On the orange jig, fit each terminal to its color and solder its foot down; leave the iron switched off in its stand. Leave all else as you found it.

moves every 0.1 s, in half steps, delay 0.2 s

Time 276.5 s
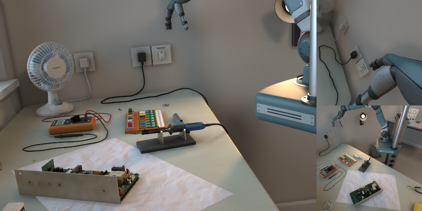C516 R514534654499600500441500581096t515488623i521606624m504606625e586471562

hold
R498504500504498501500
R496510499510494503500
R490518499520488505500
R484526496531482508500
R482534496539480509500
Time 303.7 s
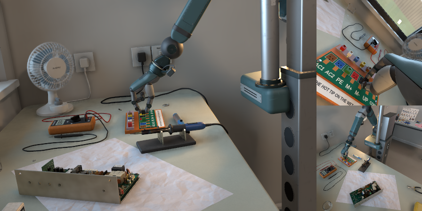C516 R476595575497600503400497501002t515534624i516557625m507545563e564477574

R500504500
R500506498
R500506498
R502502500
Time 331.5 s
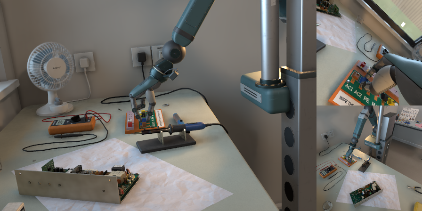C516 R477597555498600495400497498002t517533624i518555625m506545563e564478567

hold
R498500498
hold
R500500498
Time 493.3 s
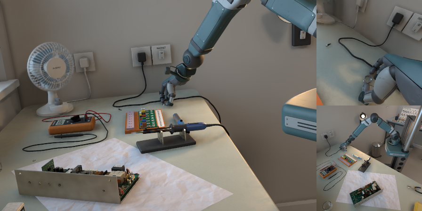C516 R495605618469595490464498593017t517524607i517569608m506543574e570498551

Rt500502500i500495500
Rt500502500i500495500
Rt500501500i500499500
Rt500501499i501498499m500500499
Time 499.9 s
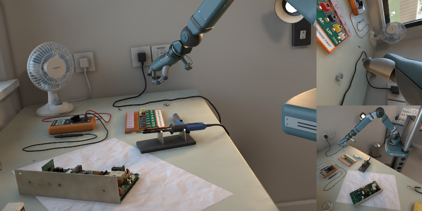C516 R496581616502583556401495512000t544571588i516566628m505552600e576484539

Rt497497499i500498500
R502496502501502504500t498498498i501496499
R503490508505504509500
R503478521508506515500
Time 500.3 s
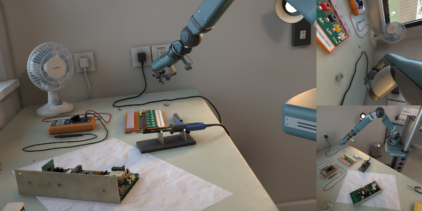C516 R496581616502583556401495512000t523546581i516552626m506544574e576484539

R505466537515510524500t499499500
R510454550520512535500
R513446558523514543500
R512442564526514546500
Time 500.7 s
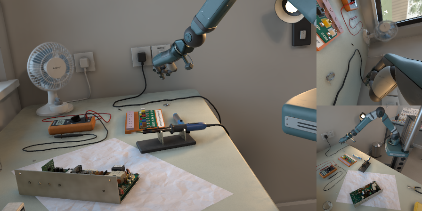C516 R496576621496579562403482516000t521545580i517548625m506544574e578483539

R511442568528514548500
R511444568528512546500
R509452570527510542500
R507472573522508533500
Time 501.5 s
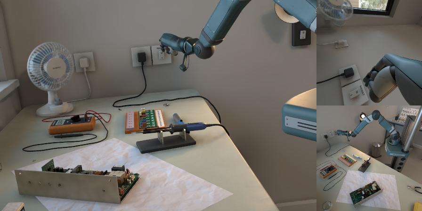C516 R499556651472543586434427515000t521544580i518548625m506544574e577494552

hold
hold
hold
R498502512500500500500
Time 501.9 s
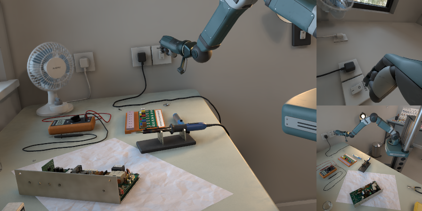C516 R499558658473541587435426515000t521544580i518548625m506544574e575499556

R497506526500502500500
R495510542500504500500
R493510554
R494508550500504500500
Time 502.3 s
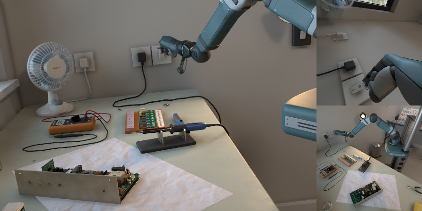C516 R498558661474541587435426515000t521544580i518548625m506544574e575501558

R497504536
R499500526
R500500518500502500500
R500502514i499502501
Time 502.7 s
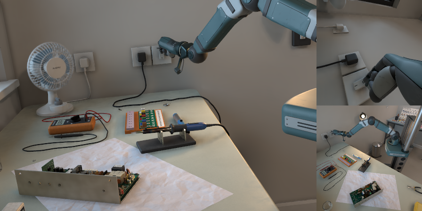C516 R497560671476541588435426517000t521544580i518547624m506544574e574509562

R501504506i499503501
R503504492500500500500
R503502476500498500500i499504501
R504496450500496500500
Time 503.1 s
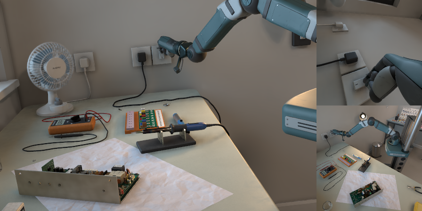C516 R497560673476541588435426517000t521544580i518545624m506544574e574510563

R507488432500496500500i500501500
R506488442500496500500
R503492462500496500500i500502501
R500496482i500502501
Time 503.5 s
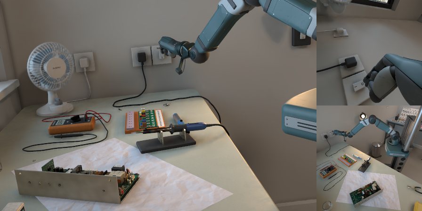C516 R498559663475541588435426516000t521544580i517546624m506544574e575503559

R501498494
hold
R500500500
hold
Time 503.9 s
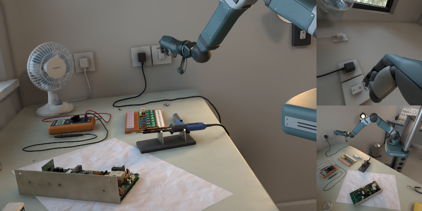C516 R498558658473541587435426515000t521544580i518548625m506544574e575499556

hold
R502500502
R504500503
hold
R500500500500500500500
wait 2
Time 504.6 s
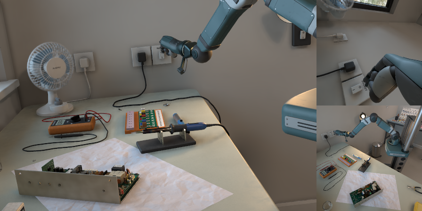C516 R499558658473541587435426515000t521544580i518548625m506544574e575499556

R501496490
R503488474500498500500
R505478448500496500500
R505470428500494500500
R507466414500492500500
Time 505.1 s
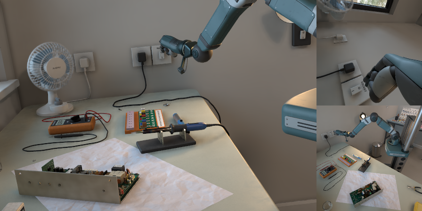C516 R499557656473541587435426514000t521544580i518548625m506544574e576497555

R508464410500492500500
R507464412500492500500
R504468420500492500500
R504476442500494500500
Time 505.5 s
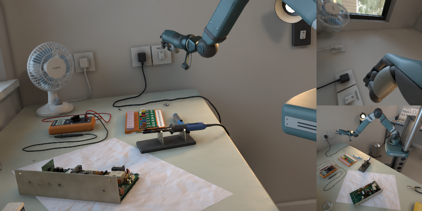C516 R500550638468540586434425511000t521544580i518548625m506544574e580485545

R503486464498496500500
R500494484
hold
hold
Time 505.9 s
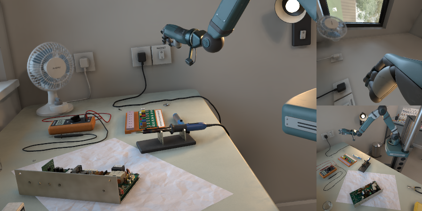C516 R501544625464541584434425508000t521544580i518548625m506544574e583478537

hold
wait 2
R500500498
hold
R498500500
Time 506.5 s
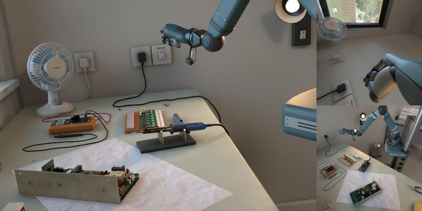C516 R501544624464541584434426508000t521544580i518548625m506544574e584478537

hold
R500500500
hold
Rt500501502i499503501m500500501
Rt499498518i498517504m500501512
Rt497481538i500534504m499509532
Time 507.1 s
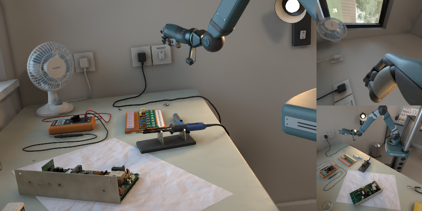C516 R501544624464541584434426508000t521544580i518548625m506544574e584478537

Rt495458541i503548500m498538547
Rt496448525m498559538
Rt498462507i504528495m499553518
Rt499479498m500527502
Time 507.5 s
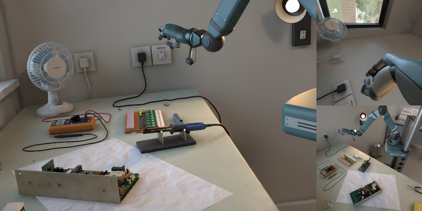C516 R501544624464541584434426508022t518529617i517578629m505553607e584478537

Rm500511499
hold
hold
hold
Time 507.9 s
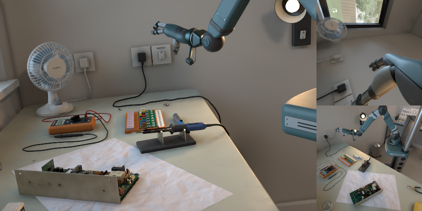C516 R501544624464541584434426508096t515490624i521604625m504603625e584478537

hold
hold
hold
hold
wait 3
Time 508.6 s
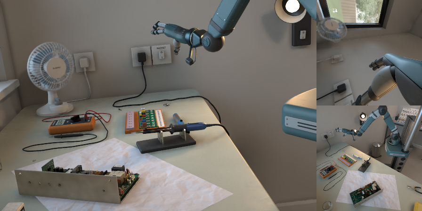C516 R501544624464541584434426508096t515488623i521605625m504607625e584478537

hold
hold
hold
hold
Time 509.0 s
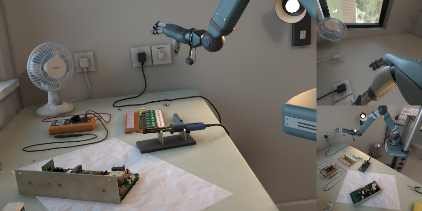C516 R501544624464541584434426508096t515488623i521605625m504607625e584478537

hold
hold
hold
hold
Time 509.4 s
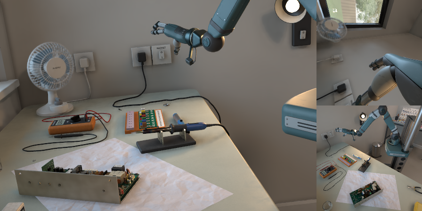C516 R501544624464541584434426508096t515488623i521605625m504607625e584478537

done
